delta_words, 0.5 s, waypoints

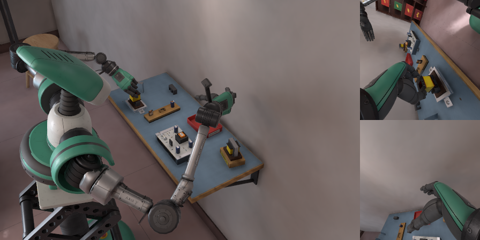R 106 868 1174, -33 39 86, 94 3 35, 96, tips 15 -12 123, 21 106 124, 4 106 125, -13 107 122, -28 104 102. L -233 1130 1538, 46 83 30, -55 0 84, 18, tips 13 -24 124, 15 -70 125, 6 -45 63, -11 -43 56, -22 -41 51. Base. Camera 1205, -1 64 77, 100 1 0

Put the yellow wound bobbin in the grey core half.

L down 19 away 1 close 15t503482495i503519495m500500500r500500500l501501501 B500500500
